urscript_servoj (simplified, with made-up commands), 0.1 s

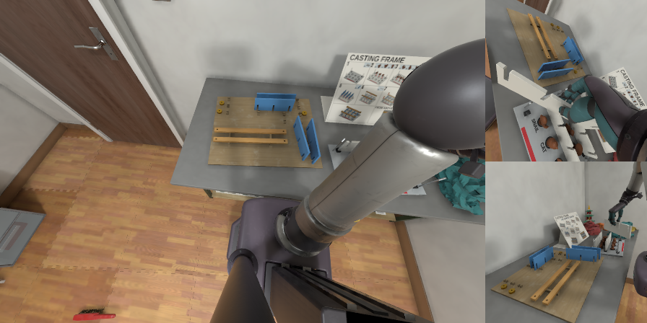R joints 19 17 -52 102 47 89 -128, 314 -262 220, 2 -1 -100, 71 71 1, 3, tips 15 36 124, 24 54 125, 6 55 125, -10 43 56, -22 42 51. Torso joints 606. Base. Camera 3 161 671, 44 6 -90, 14 -99 0
servoj([0.3366, 0.2996, -0.9109, 1.7742, 0.8181, 1.5456, -2.2315])
rq_move(246)
set_thumb([0.015, 0.036, 0.124])
set_index([0.024, 0.054, 0.125])
set_middle([0.006, 0.055, 0.125])
set_ring([-0.010, 0.043, 0.056])
set_little([-0.022, 0.042, 0.051])
set_torso([0.606])
set_base([0.000, 0.000, 0.0000])

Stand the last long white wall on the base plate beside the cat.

servoj([0.4505, 0.3943, -0.9708, 1.7037, 0.9649, 1.4667, -2.0667])
rq_move(255)
set_thumb([0.017, 0.049, 0.120])
set_index([0.023, 0.048, 0.123])
set_middle([0.006, 0.050, 0.123])
set_ring([-0.010, 0.043, 0.055])
set_little([-0.021, 0.041, 0.051])
set_base([0.000, 0.000, 0.0005])
